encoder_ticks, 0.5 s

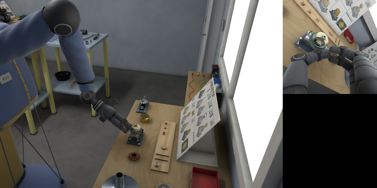R joints 121 0 -139 125 -75 -42 -88, 774 -72 86, 82 -18 -54, 24 -74 63, 0, tips 0 -9 158, 15 8 160, -15 6 159. Torso joints 602. Base. Camera 944 -958 810, -11 86 -50, 99 14 2
3422,2047,465,3471,1197,1569,1050,0,0,-9,158,15,8,160,-15,6,159,602,0,0,2048

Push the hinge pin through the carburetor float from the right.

3415,2036,461,3471,1185,1568,1067,0,0,-9,157,15,7,160,-15,6,159,602,0,0,2048
